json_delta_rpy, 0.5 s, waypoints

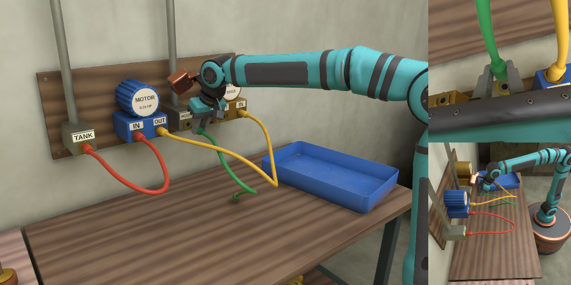R 764 129 1012, 45 1 -89, 7 100 5, 23. Camera -101 778 1392, 72 -59 -37, -64 -77 -1

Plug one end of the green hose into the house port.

{"arm": {"position": {"x": 32.2, "y": -5.3, "z": 2.5}, "rotation": {"roll": 0.5, "pitch": 0.5, "yaw": 0.1}, "grip": 0.00}}
